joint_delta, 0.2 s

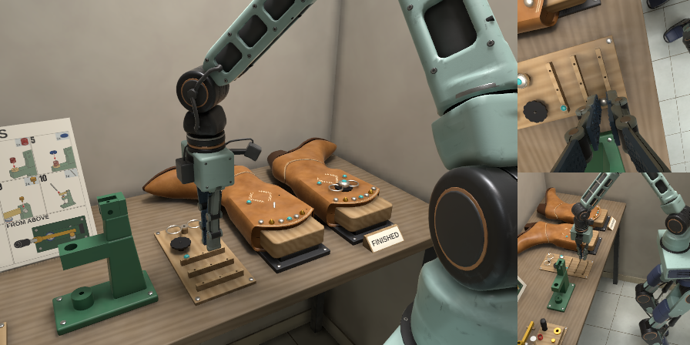R joints 37 37 43 112 144 -44 134, 486 -22 917, 2 0 -100, -96 30 -2, 11. Torso joints 378. Base. Camera -23 380 1345, 63 -65 -42, -72 -69 0

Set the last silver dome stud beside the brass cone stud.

R559495506493512487434489
